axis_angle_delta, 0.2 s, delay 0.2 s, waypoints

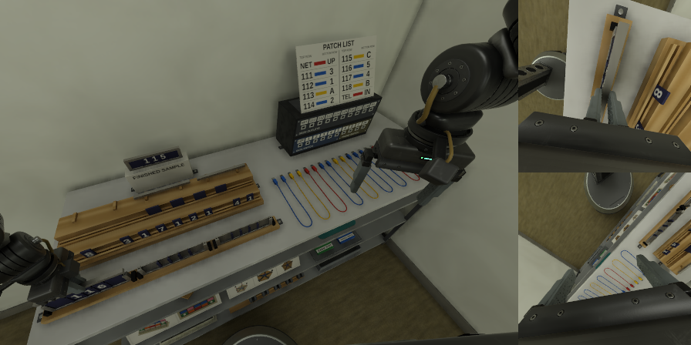R 349 -263 405, 0 0 -100, 30 95 0, 110. L 314 476 93, 0 0 -100, 94 34 0, 12. Camera 129 -5 709, 68 -4 -73, -6 -100 0

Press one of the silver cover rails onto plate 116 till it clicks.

right position: 0.1 0.0 0.0
left position: -0.1 0.0 -0.3; rotation: 0.58 0.78 0.23 0.2; gripper: 0.0
